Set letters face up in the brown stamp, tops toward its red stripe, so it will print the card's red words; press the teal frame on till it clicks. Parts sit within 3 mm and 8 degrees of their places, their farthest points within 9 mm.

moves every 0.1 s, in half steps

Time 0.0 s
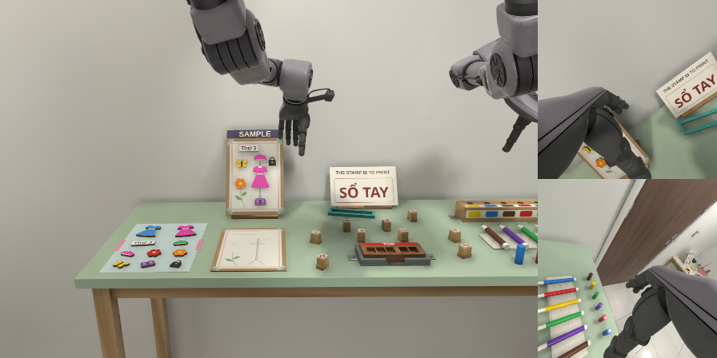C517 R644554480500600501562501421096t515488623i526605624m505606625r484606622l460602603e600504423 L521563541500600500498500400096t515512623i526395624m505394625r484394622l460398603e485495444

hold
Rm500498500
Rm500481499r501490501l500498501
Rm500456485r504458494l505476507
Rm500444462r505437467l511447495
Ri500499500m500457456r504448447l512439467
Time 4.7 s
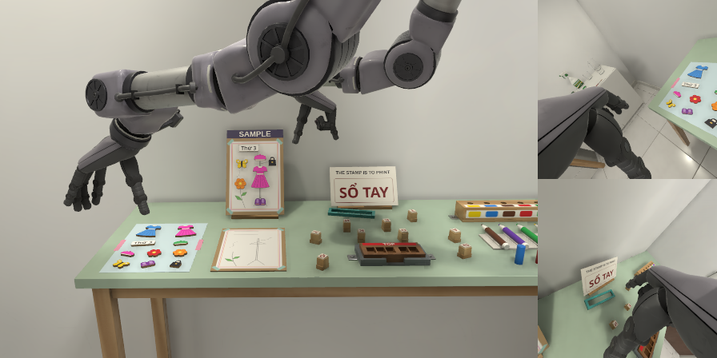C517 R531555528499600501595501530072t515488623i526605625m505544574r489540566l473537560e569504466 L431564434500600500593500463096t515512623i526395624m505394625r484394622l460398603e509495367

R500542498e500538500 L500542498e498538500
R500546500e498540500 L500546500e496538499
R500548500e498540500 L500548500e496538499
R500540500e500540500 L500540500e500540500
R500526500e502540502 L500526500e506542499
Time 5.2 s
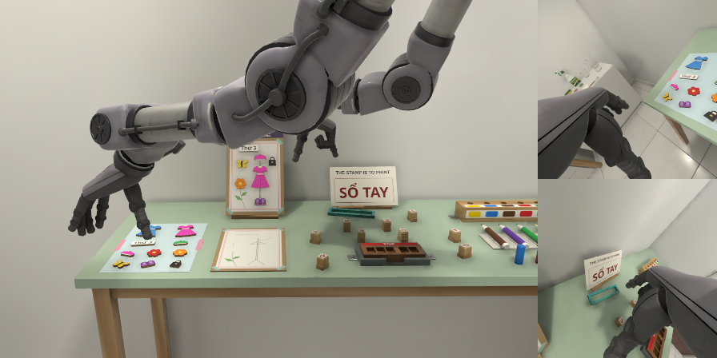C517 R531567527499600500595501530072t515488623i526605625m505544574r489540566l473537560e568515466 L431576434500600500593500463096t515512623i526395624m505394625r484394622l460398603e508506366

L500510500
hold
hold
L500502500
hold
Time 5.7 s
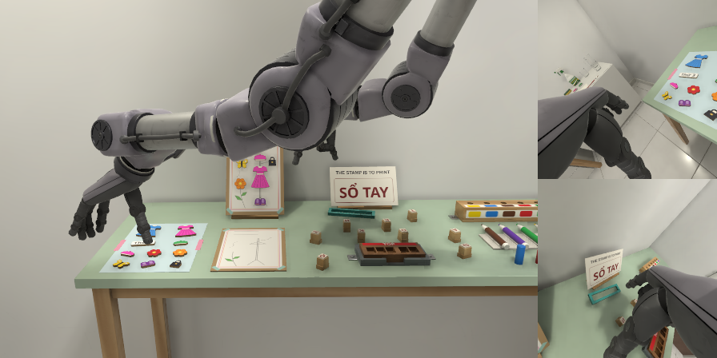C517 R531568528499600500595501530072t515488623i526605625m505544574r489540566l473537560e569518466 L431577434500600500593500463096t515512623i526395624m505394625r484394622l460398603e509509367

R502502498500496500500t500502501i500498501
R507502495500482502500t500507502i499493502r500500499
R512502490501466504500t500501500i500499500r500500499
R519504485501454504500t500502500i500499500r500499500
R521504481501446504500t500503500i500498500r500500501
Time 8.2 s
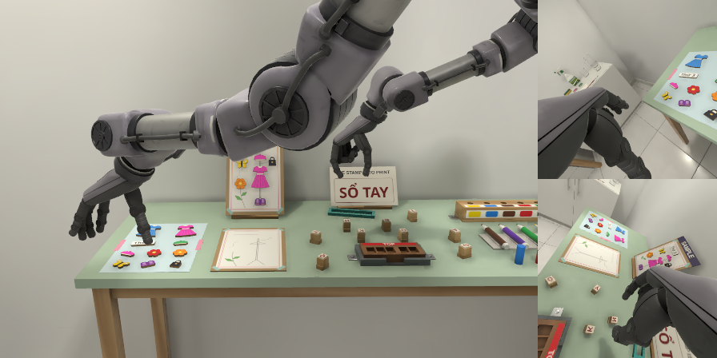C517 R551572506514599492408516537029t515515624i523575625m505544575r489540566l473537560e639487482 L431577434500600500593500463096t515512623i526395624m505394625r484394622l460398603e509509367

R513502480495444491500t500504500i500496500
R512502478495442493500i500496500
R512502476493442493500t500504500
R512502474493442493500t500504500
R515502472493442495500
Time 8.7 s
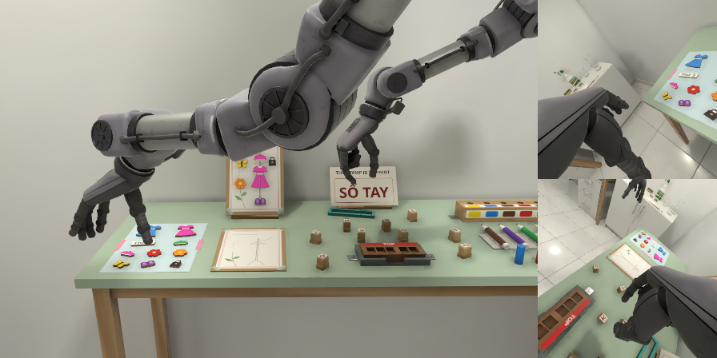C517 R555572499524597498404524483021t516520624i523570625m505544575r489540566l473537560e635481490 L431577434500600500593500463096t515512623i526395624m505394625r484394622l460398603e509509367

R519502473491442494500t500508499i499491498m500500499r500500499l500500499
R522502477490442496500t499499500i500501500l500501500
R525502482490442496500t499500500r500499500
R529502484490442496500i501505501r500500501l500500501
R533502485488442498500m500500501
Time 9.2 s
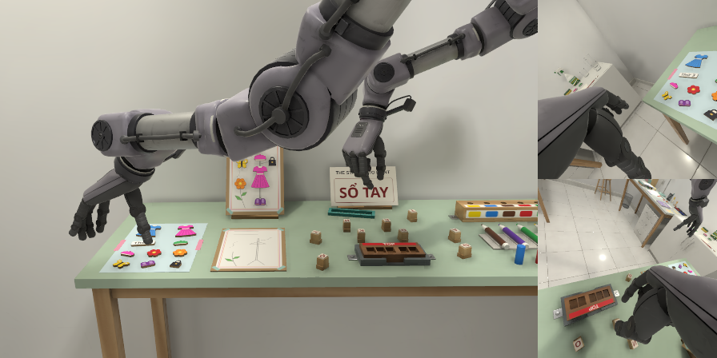C517 R561573493526596505429523434019t515523624i523570625m505544574r489540566l473538560e632482492 L431577434500600500593500463096t515512623i526395624m505394625r484394622l460398603e509509367

R534502487488444500500
R534502487488442502500
R533504487489442502500
R531504487489442502500
R527502486489446502500
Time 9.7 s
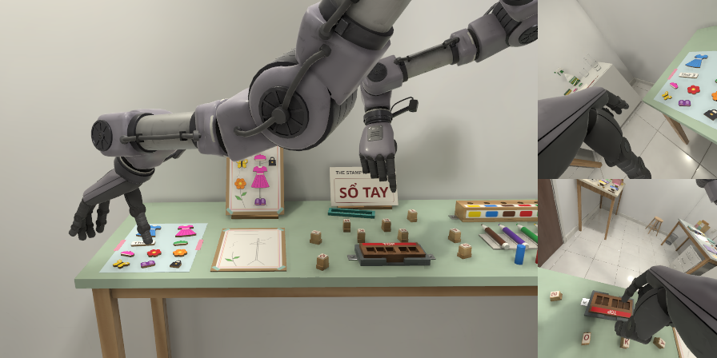C517 R570574490521598507474513404019t515523624i523570625m505544575r489540567l473537560e631486490 L431577434500600500593500463096t515512623i526395624m505394625r484394622l460398603e509509367

R525502486489448502500
R521502485491454503500
R516502488494462501500
R511500492496470499500
R507500493496478499500
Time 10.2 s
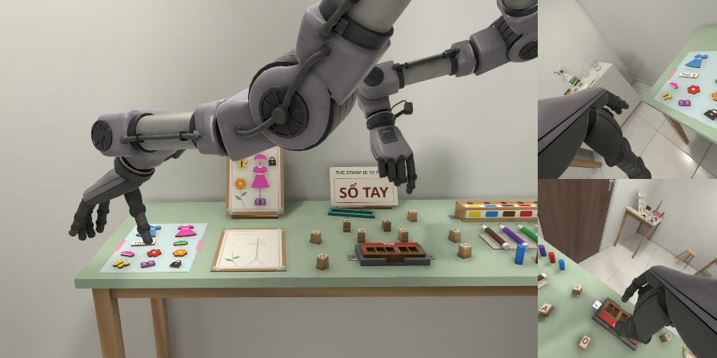C517 R575574486516598508513505401019t515523624i523570625m505544575r489540567l473537560e630493484 L431577434500600500593500463096t515512623i526395624m505394625r484394622l460398603e509509367

R505500497
hold
hold
hold
hold
R491504503500512498500
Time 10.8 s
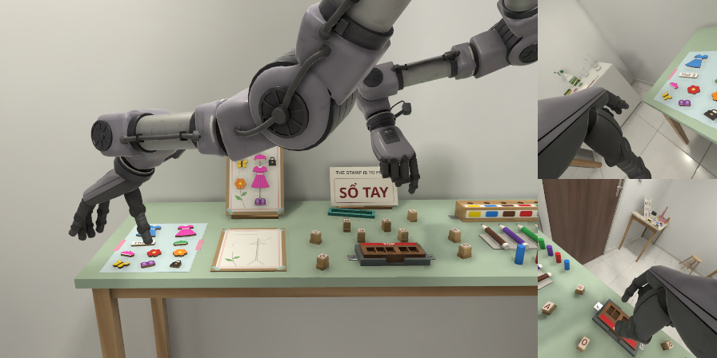C517 R575574486516599507518504402019t515523624i523570625m505544575r489540567l473537560e630494483 L431577434500600500593500463096t515512623i526395624m505394625r484394622l460398603e509509367

R481508505502526498500
R472512508503538496500
R468514511501548494500
R464516510501554496500
R462516512501558496500
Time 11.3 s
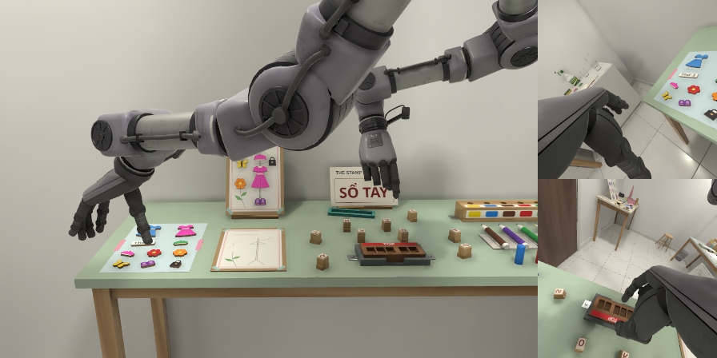C517 R568577488522598501479506402019t515523624i523570625m505544575r489540567l473537560e627496484 L431577434500600500593500463096t515512623i526395624m505394625r484394622l460398603e509509367

R464516512501558496500
R464516512499556496500
R464516512499558496500
R464516512499558496500
R466516513497556495500
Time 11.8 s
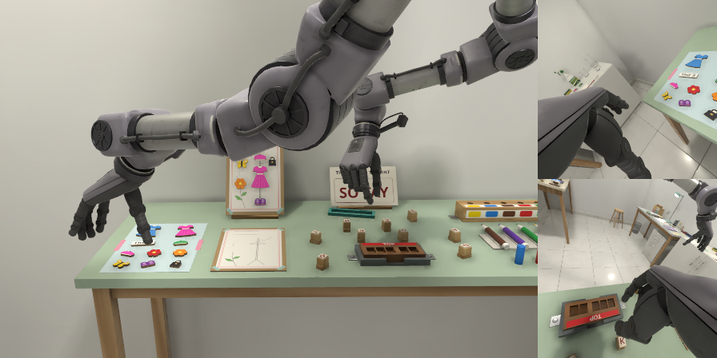C517 R558582491524596487431507428019t515523624i523570625m505544575r489540567l473537560e625498484 L431577434500600500593500463096t515512623i526395624m505394625r484394622l460398603e509509367

R466518513497556495500
R466518513497558495500
R466516511496558497500
R467516513496558497500
R468516511496558497500
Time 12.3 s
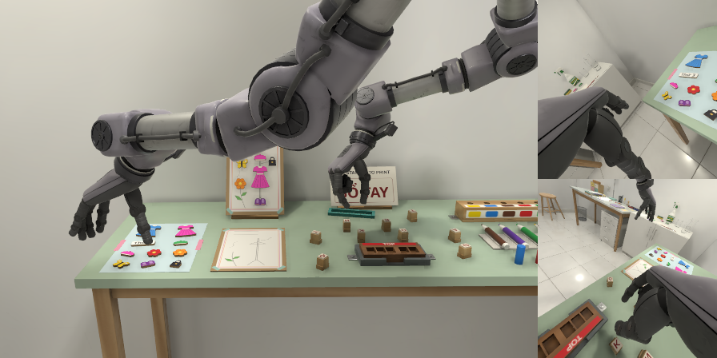C517 R548586494516594472404509474019t515523624i523570625m505544575r489540567l473537560e624501481 L431577434500600500593500463096t515512623i526395624m505394625r484394622l460398603e509509367

R468518509496556497500
R468518509496558499500
R468516509496556499500
R468518509496558499500
R468520509496558501500
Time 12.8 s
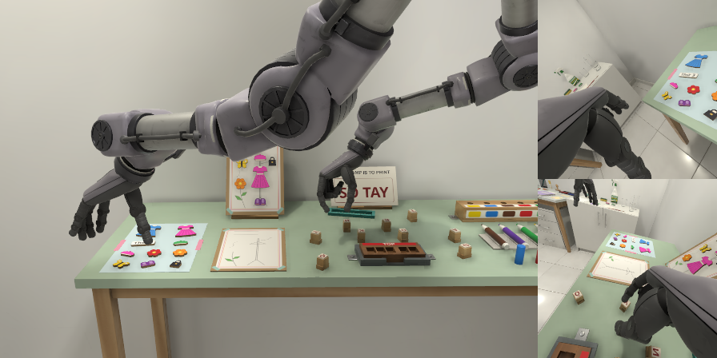C517 R538591496500593462404511527019t515523624i523570625m505544575r489540567l473537560e624507472 L431577434500600500593500463096t515512623i526395624m505394625r484394622l460398603e509509367

R470520507496556501500
R473522506496552501500
R473526504496550501500
R477530502498540502500
R483536503500530502500
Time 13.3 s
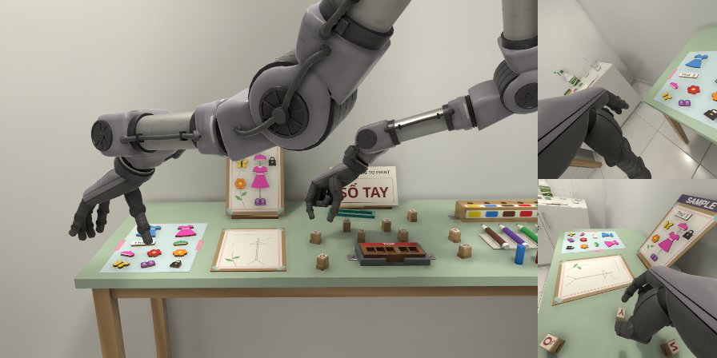C517 R530597498480591463427512568019t515523624i523570625m505544575r489540567l473537560e619516458 L431577434500600500593500463096t515512623i526395624m505394625r484394622l460398603e509509367

R491532503500516500500
R498524500
R500514500
hold
hold
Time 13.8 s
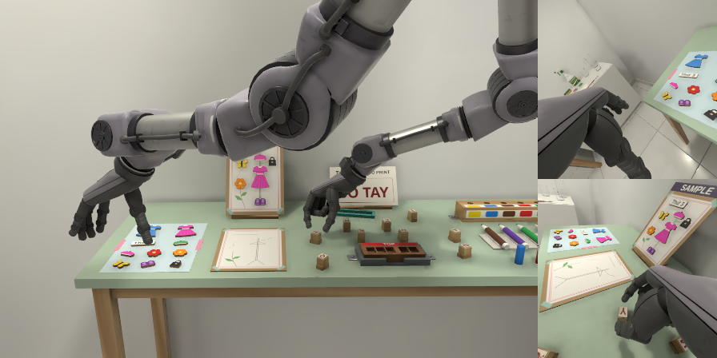C517 R529603498477591464432512573019t515523624i523570625m505544575r489540567l473537560e615519455 L431577434500600500593500463096t515512623i526395624m505394625r484394622l460398603e509509367

hold
hold
R497508504
R495514507502496500500
R495518507
R497518504t500501500i500499500
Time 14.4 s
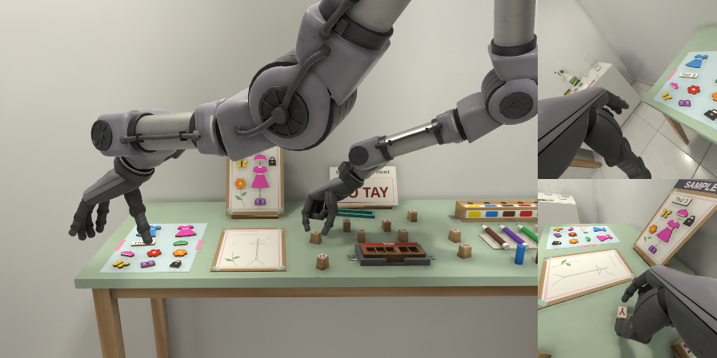C517 R528606499478591464431511571019t515523624i523570625m505544575r489540567l473537560e612520456 L431577434500600500593500463096t515512623i526395624m505394625r484394622l460398603e509509367

R500516500t500505500i499496500
R500512500t500508500i499492500
R500506500t500510500i499490500
R500502500t501502500i500497500m500500499r500500499l500500499
Rt501508498i499492497m500500497r500500497l500500498
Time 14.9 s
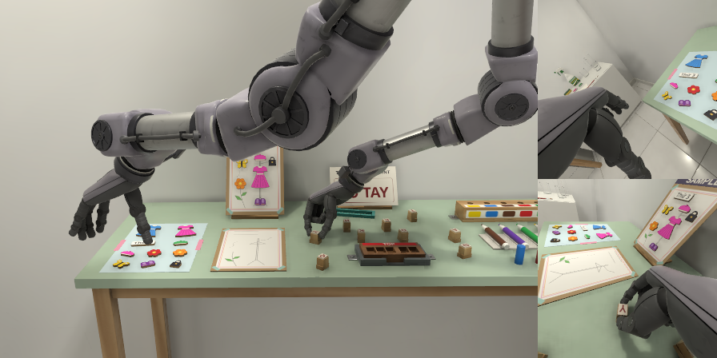C517 R528608500478591464431511571009t515530624i522563626m505544574r489540566l473537560e611520455 L431577434500600500593500463096t515512623i526395624m505394625r484394622l460398603e509509367

Rt502515495i499485494l500500497
Rt502519494i499483493m500500497r500500497
Rt502519494i498483493m500500497r500500497l500500497
Rm500500497r500500497
Rt504518494m500500497r500500497l500500498
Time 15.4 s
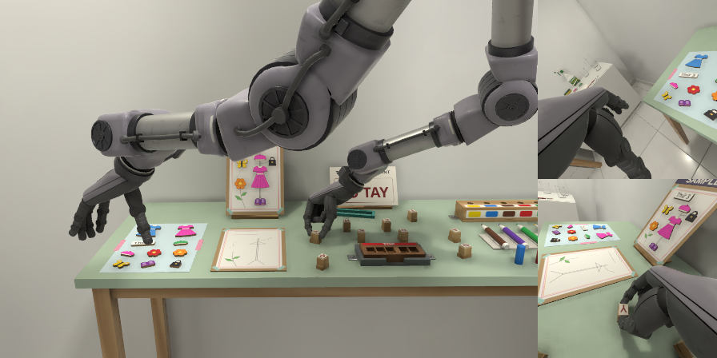C517 R528608499478591464431511571006t513532624i522561625m505544569r489540561l473537555e611520455 L431577434500600500593500463096t515512623i526395624m505394625r484394622l460398603e509509367

R500496500m500500497r500500497l500500498
R500478500
R502456498500496500500i499482493m500500497r500501497l500501498
R511446494500478500500
R516448486500460500500m500500497l500501498
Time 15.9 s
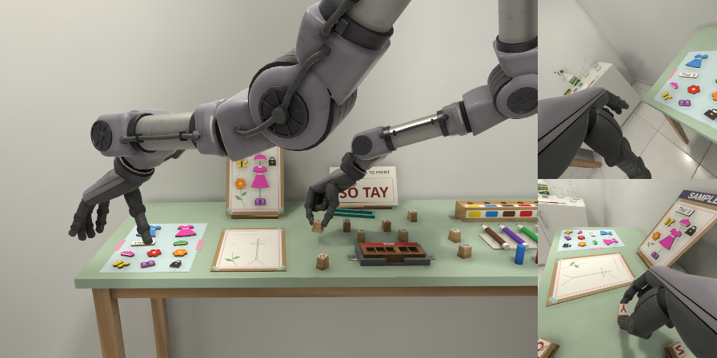C517 R530599498482591463423511563006t513532624i522561625m505544565r488541557l473538553e616517458 L431577434500600500593500463096t515512623i526395624m505394625r484394622l460398603e509509367

R519462481498448500500m500501498r500501499
R522478477498442500500
R522488477498440500500t505517494m500501499r500501499l500501499
R522492477498440500500
R522496477498440500500
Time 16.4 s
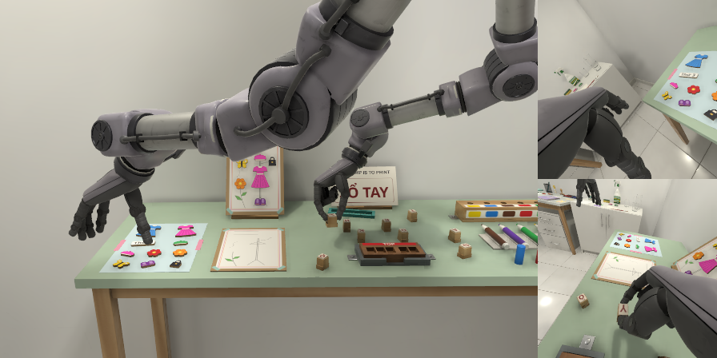C517 R536594493503591459403512520006t514532623i522561625m505545563r488542556l472539551e619511470 L431577434500600500593500463096t515512623i526395624m505394625r484394622l460398603e509509367

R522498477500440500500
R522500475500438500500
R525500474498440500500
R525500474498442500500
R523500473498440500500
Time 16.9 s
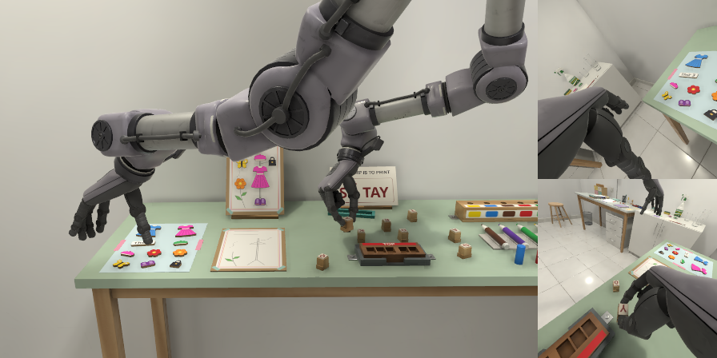C517 R544594485526591468409512460006t514532623i522561625m505545563r488542556l472540551e613512472 L431577434500600500593500463096t515512623i526395624m505394625r484394622l460398603e509509367

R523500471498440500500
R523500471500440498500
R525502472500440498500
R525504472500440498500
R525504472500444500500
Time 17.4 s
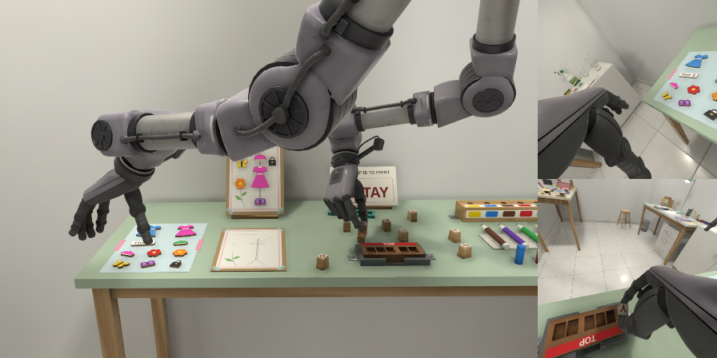C517 R552594478539591487444512418006t514532623i522561625m505545563r488542556l472540551e605518466 L431577434500600500593500463096t515512623i526395624m505394625r484394622l460398603e509509367

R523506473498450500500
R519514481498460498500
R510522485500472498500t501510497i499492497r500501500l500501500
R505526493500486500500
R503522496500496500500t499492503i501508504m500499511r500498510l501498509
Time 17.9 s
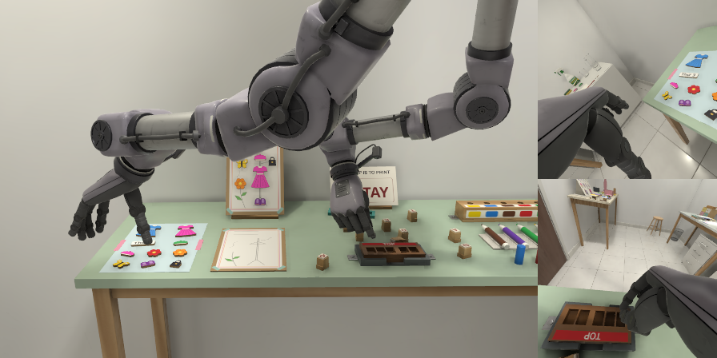C517 R555599475542591497468511406000t515542621i521551622m505545563r488543556l472540551e599522458 L431577434500600500593500463096t515512623i526395624m505394625r484394622l460398603e509509367

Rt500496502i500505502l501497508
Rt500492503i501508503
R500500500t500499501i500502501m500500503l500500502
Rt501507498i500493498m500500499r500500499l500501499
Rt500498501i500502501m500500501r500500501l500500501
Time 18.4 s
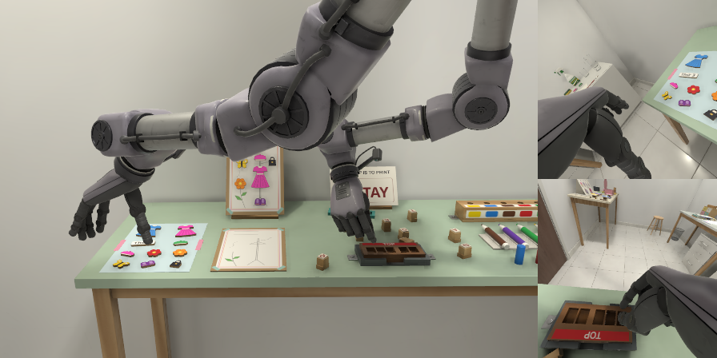C517 R555600475542591497468512406000t516539623i521554624m505544573r489540565l473538559e599522457 L431577434500600500593500463096t515512623i526395624m505394625r484394622l460398603e509509367

R502494502500510502500t500495501
R507488507499526504500t499494502i500506502m500500501
R512488512501542506500t500494500i501505500
R514490512503552509500t500499500i500500499
R515492510503556509500t500497500i500503500
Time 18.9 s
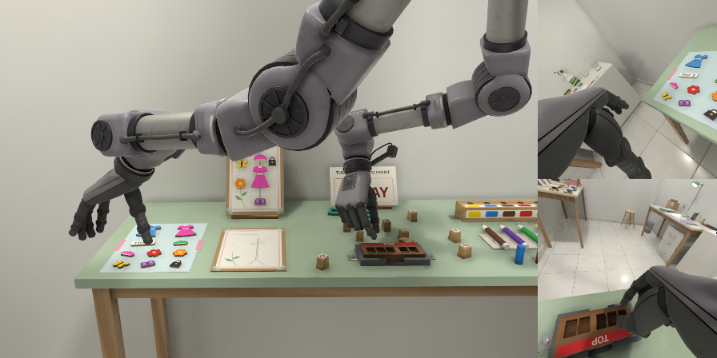C517 R557597477534593486438511422006t515532624i522561625m505544574r489540567l473537560e611517464 L431577434500600500593500463096t515512623i526395624m505394625r484394622l460398603e509509367

R516494513503560509500t500499500i500501500
R516496513505560509500t500496500i500505500
R516496511505558507500t500499500i500501500
R517498509507560507500t500497500i500503500
R516498511507560507500t500494500i500505500
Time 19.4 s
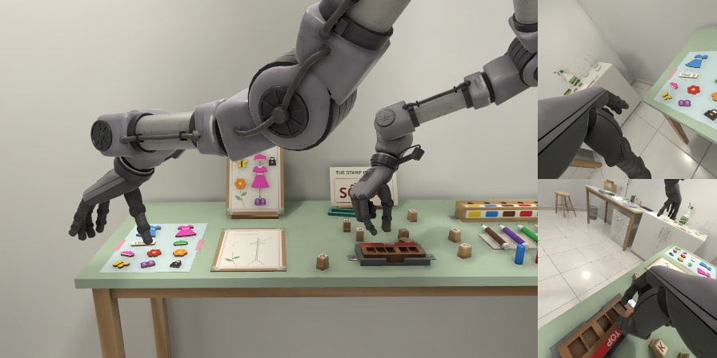C517 R561597479517595476406509467011t515528624i522565625m505544574r489540567l473537560e631504470 L431577434500600500593500463096t515512623i526395624m505394625r484394622l460398603e509509366

R519498509507558505500i501506500
R517498509510560504500
R517500507510558504500
R517500507510558504500
R515500507510556502500
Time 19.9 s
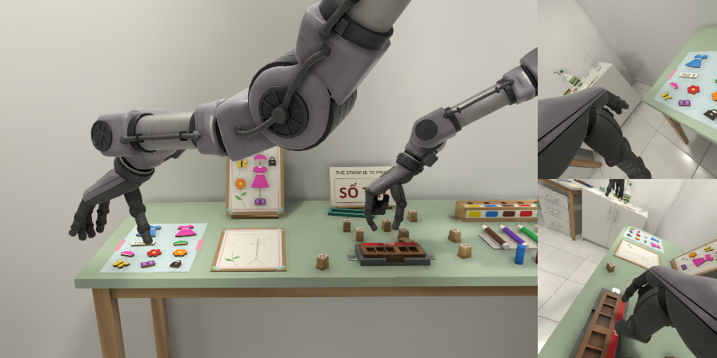C517 R565596482502598478403507522019t515523624i523570625m505544574r489540567l473537560e644497462 L431577434500600500593500463096t515512623i526395624m505394625r484394622l460398603e509509366

R513500504510554502500
R512500504508552499500
R512502504508548499500
R512502504509546497500
R512502502509546497500
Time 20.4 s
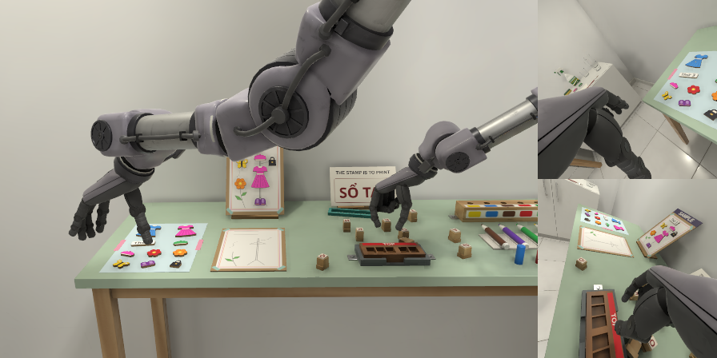C517 R568596484494599486423505564019t515523624i523570625m505544574r489540567l473537560e648500445 L431577434500600500593500463096t515512623i526395624m505394625r484394622l460398603e509509367

R512500504509548497500
R513500504507554495500
R512500504507558495500
R509500506507560495500
R511500506507558493500
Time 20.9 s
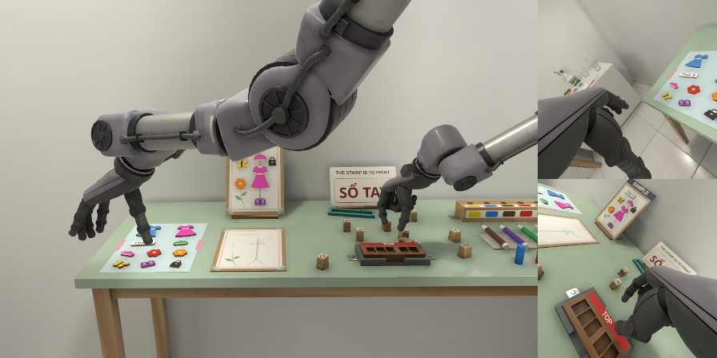C517 R572596485494600496466502594019t515523624i523570625m505544574r489540567l473537560e645505432 L431577434500600500593500463096t515512623i526395624m505394625r484394622l460398603e509509367

R511500506505556493500
R511502506503558492500
R509502506504558490500
R509502506502558490500
R509502508502558490500
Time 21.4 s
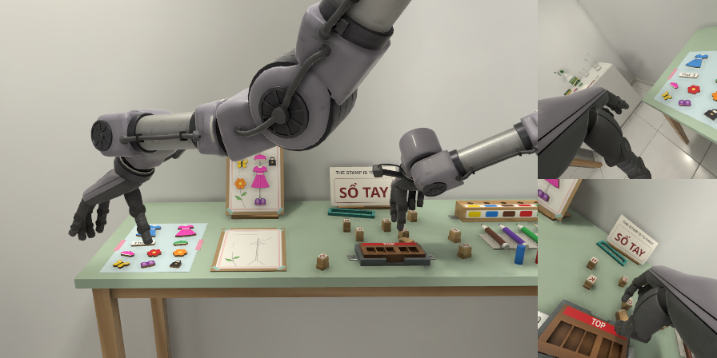C517 R575596487501600500521500598019t515523624i523570625m505544574r489540567l473537560e635513425 L431577434500600500593500463096t515512623i526395624m505394625r484394622l460398603e509509367

R509502508500558490500
R509502508497558491500
R509502508497558491500
R511504508496556489500
R509506510495558491500
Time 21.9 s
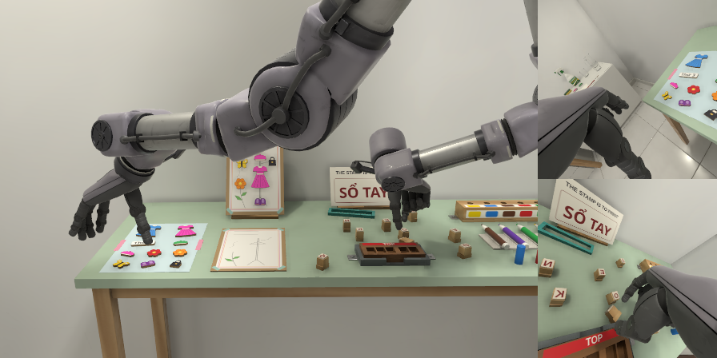C517 R578597489508600496569497572019t515523624i523570625m505544574r489540567l473537560e622520429 L431577434500600500593500463096t515512623i526395624m505394625r484394622l460398603e509509367

R509506510495558491500
R509506510493556493500
R509508510493552495500
R509512510493544495500
R507516507495534495500
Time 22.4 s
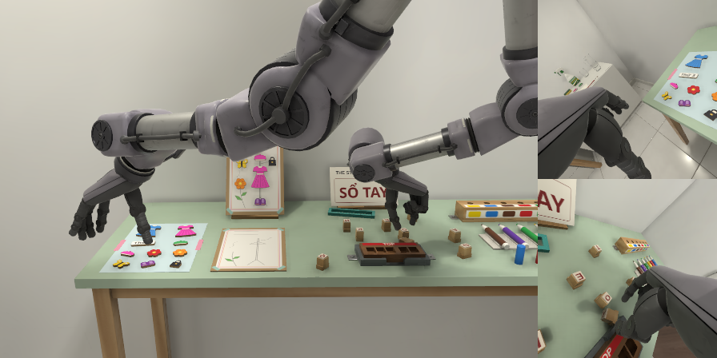C517 R580599491509599488593496535019t515523624i523570625m505544574r489540567l473537560e613523442 L431577434500600500593500463096t515512623i526395624m505394625r484394622l460398603e509509367

R504520503496522497500
R502524500
R502518498
R500508500
hold
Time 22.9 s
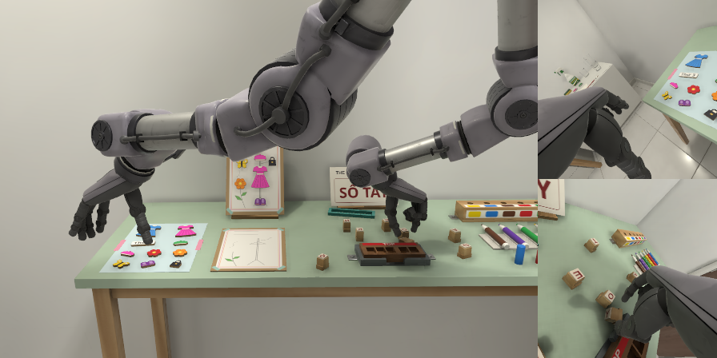C517 R581603491509598485596495526019t515523624i523570625m505544574r489540567l473537560e610523444 L431577434500600500593500463096t515512623i526395624m505394625r484394622l460398603e509509367

hold
hold
R500510500500498500500
R500520500500496500500
R500524500
R500522500
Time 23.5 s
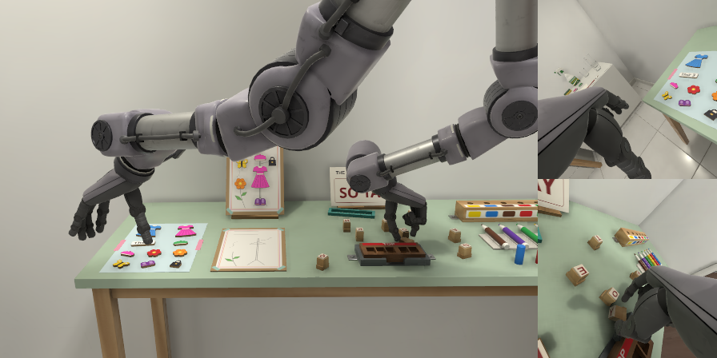C517 R581606491509598485596495528019t515523624i523570625m505544574r489540567l473537560e608524444 L431577434500600500593500463096t515512623i526395624m505394625r484394622l460398603e509509367

R500520502
R500516500
R500510500
hold
hold
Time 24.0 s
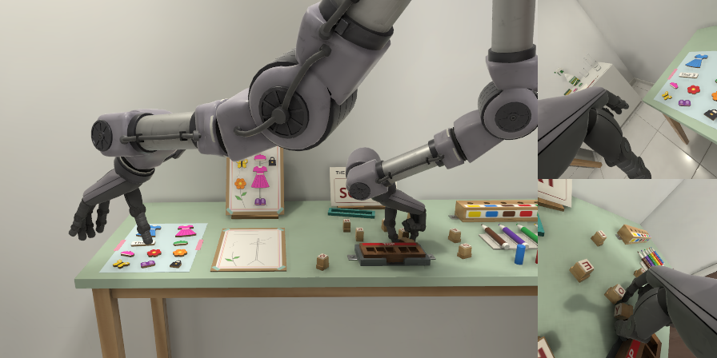C517 R581610491509599486596495528019t515523624i523570625m505544574r489540567l473537560e605524444 L431577434500600500593500463096t515512623i526395624m505394625r484394622l460398603e509509367

Rt500502500i500499500
Rt500506500i499496500
Rt500509500i499492500
Rt500505500i499490500
Rt500504500i499495500
Rt500500499i500499500
